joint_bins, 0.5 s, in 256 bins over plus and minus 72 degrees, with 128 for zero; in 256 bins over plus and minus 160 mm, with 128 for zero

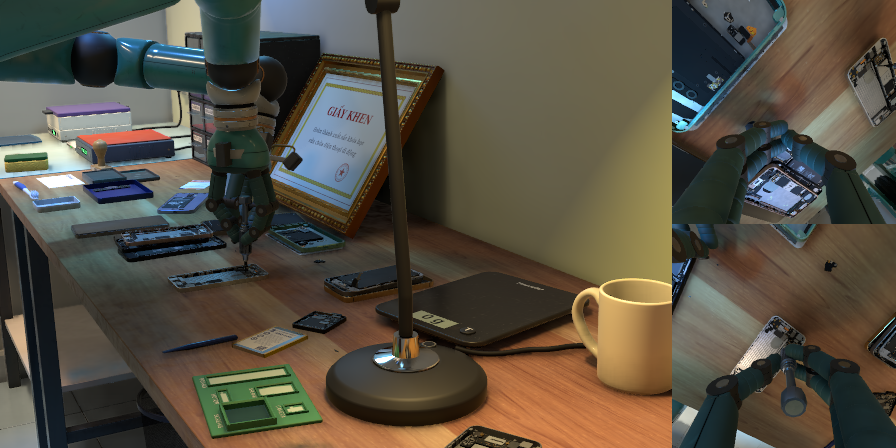R joints 131 49 -110 100 106 -62 121, 503 -78 65, 1 0 -100, 63 -77 1, 3, tips 0 -10 145, 12 10 146, -12 12 145. L joints 103 39 -73 67 -78 90 -89, 549 66 34, -28 -12 -95, -70 -65 29, 0, tips 0 6 145, 12 -4 146, -12 -3 146. Torso joints 382. Base. Camera 71 -1256 391, 43 87 -25, 90 -45 -2

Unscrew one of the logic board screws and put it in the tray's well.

123 130 135 130 123 123 34 0 128 128 128 128 128 128 128 128 128 128 128 128 128 128 128 128 0 128 128 128 128 128 128 128 128 128 127 128 128 128
